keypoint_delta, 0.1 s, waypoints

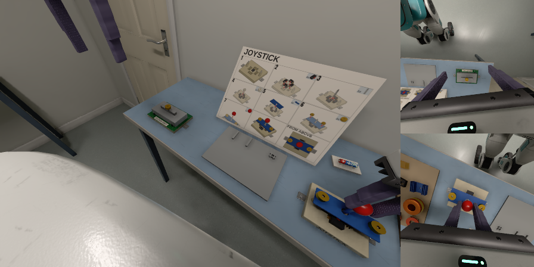R 373 347 84, 0 100 0, -91 0 41, 34. L -241 116 364, 0 100 0, -89 0 45, 128. Base. Camera 446, 0 75 66, 100 0 0

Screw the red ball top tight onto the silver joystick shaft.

R501500501471499477527499522 L500500500
